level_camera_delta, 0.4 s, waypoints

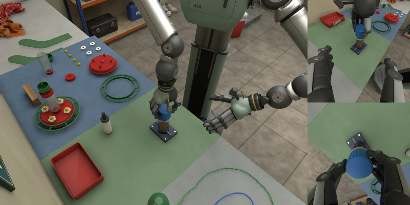R 46 714 560, 1 100 1, -98 1 -21, 51, tips 0 -34 145, 23 27 146, 0 35 147, -23 27 146. L 222 656 511, -80 58 19, 22 -1 97, 126, tips 0 76 145, 23 -74 147, 0 -74 147, -23 -74 147. Base. Camera 862, 0 76 65, 100 0 0

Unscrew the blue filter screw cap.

R500499501500488499486t500505499i500498500m500496500r500499500 L500500500 B500500500
